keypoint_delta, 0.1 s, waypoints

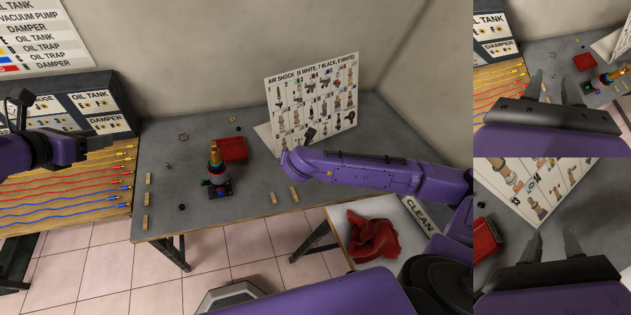R 194 573 429, 15 75 64, 97 1 -25, 42. L -325 362 331, 23 61 76, 95 0 -30, 39. Base. Camera 651, 0 80 60, 100 0 0

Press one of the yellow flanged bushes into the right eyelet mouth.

R529517520512504498510502490 L500500500 B500500500
